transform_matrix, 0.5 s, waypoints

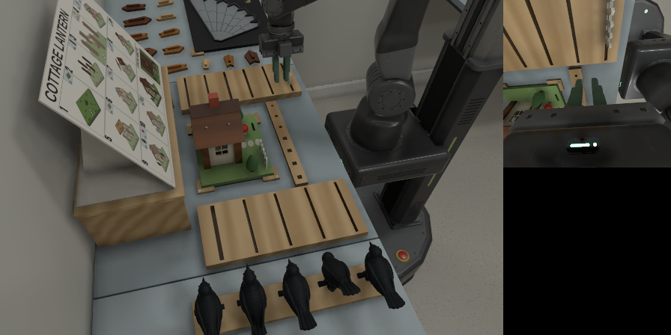R 324 -123 89, 0 19 -98, -100 -2 0, 16. Base. Camera 569 724 763, -11 -62 -77, -98 20 -2
matrix: 0.017 -1.000 0.002 0.324 -0.982 -0.016 0.188 -0.123 -0.188 -0.005 -0.982 0.089; gripper: 0.016
base: 0.000 0.000 0.000

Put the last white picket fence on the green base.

matrix: 0.014 -1.000 -0.011 0.282 -0.902 -0.017 0.432 -0.224 -0.432 0.004 -0.902 0.080
